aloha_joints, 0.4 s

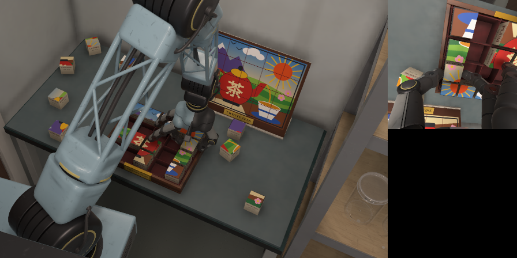R joints 30 34 14 126 -16 22 -93, 545 -150 74, -1 4 -100, 1 100 4, 42, tips 0 -33 176, 30 114 166, 0 32 178, -30 113 166. Torso joints 574. Base. Camera -281 -322 1242, 60 12 -79, 27 -96 6
[0.531, 0.596, 0.247, 2.202, -0.277, 0.390, -1.629, 0.27, 0.000, -0.033, 0.176, 0.030, 0.114, 0.166, 0.000, 0.032, 0.178, -0.030, 0.113, 0.166, 0.574, 0.000, 0.000, 0.000]

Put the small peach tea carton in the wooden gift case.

[0.533, 0.590, 0.249, 2.205, -0.276, 0.392, -1.629, 0.30, 0.000, -0.036, 0.176, 0.030, 0.113, 0.165, 0.000, 0.035, 0.178, -0.030, 0.114, 0.165, 0.574, 0.000, 0.000, 0.000]
